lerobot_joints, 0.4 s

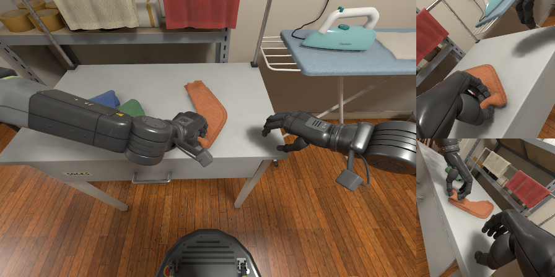R joints 125 84 -126 139 -117 23 -156, 409 -184 878, 28 27 -92, 65 65 39, 40, tips 15 19 125, 21 74 125, 4 75 125, -13 75 122, -27 77 109. L joints 116 33 -117 133 35 -61 95, 438 28 842, 18 -9 -98, -88 44 -20, 17, tips 15 -32 124, 21 -65 125, 4 -62 125, -13 -59 122, -28 -61 109. Torso joints 183. Base. Head 0 46. Camera 153 -1 1253, 57 0 -82, 0 -100 0
{"right_j1.pos": 125.4, "right_j2.pos": 84.0, "right_j3.pos": -125.9, "right_j4.pos": 138.8, "right_j5.pos": -116.8, "right_j6.pos": 23.2, "right_j7.pos": -156.1, "right_grip.pos": 42, "right_thumb_x.pos": 14.8, "right_thumb_y.pos": 19.1, "right_thumb_z.pos": 124.5, "right_index_x.pos": 21.2, "right_index_y.pos": 74.4, "right_index_z.pos": 125.4, "right_middle_x.pos": 3.9, "right_middle_y.pos": 74.6, "right_middle_z.pos": 125.0, "right_ring_x.pos": -12.6, "right_ring_y.pos": 74.7, "right_ring_z.pos": 121.7, "right_little_x.pos": -27.4, "right_little_y.pos": 76.9, "right_little_z.pos": 109.5, "left_j1.pos": 116.0, "left_j2.pos": 33.0, "left_j3.pos": -116.7, "left_j4.pos": 133.1, "left_j5.pos": 34.7, "left_j6.pos": -61.2, "left_j7.pos": 95.2, "left_grip.pos": 17, "left_thumb_x.pos": 15.2, "left_thumb_y.pos": -32.0, "left_thumb_z.pos": 124.3, "left_index_x.pos": 20.9, "left_index_y.pos": -65.1, "left_index_z.pos": 124.8, "left_middle_x.pos": 4.1, "left_middle_y.pos": -62.2, "left_middle_z.pos": 125.0, "left_ring_x.pos": -12.6, "left_ring_y.pos": -59.1, "left_ring_z.pos": 121.8, "left_little_x.pos": -28.0, "left_little_y.pos": -60.8, "left_little_z.pos": 109.2, "t1.pos": 182.6, "forward.pos": 0.0, "left.pos": 0.0, "turn_left.pos": 0.0, "pan.pos": -0.1, "tilt.pos": 45.7}

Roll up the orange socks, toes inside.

{"right_j1.pos": 125.4, "right_j2.pos": 84.0, "right_j3.pos": -125.9, "right_j4.pos": 138.8, "right_j5.pos": -116.8, "right_j6.pos": 23.2, "right_j7.pos": -156.1, "right_grip.pos": 42, "right_thumb_x.pos": 14.6, "right_thumb_y.pos": 19.5, "right_thumb_z.pos": 124.0, "right_index_x.pos": 21.1, "right_index_y.pos": 74.7, "right_index_z.pos": 125.0, "right_middle_x.pos": 3.9, "right_middle_y.pos": 74.7, "right_middle_z.pos": 125.1, "right_ring_x.pos": -12.2, "right_ring_y.pos": 75.2, "right_ring_z.pos": 121.4, "right_little_x.pos": -27.0, "right_little_y.pos": 77.2, "right_little_z.pos": 109.4, "left_j1.pos": 116.0, "left_j2.pos": 32.7, "left_j3.pos": -116.5, "left_j4.pos": 132.4, "left_j5.pos": 35.2, "left_j6.pos": -60.9, "left_j7.pos": 94.8, "left_grip.pos": 5, "left_thumb_x.pos": 15.3, "left_thumb_y.pos": -38.6, "left_thumb_z.pos": 124.4, "left_index_x.pos": 20.9, "left_index_y.pos": -60.0, "left_index_z.pos": 125.5, "left_middle_x.pos": 4.1, "left_middle_y.pos": -55.0, "left_middle_z.pos": 125.2, "left_ring_x.pos": -12.6, "left_ring_y.pos": -50.0, "left_ring_z.pos": 121.9, "left_little_x.pos": -27.5, "left_little_y.pos": -52.6, "left_little_z.pos": 109.2, "t1.pos": 182.5, "forward.pos": 0.0, "left.pos": 0.0, "turn_left.pos": 0.0, "pan.pos": -0.1, "tilt.pos": 45.7}
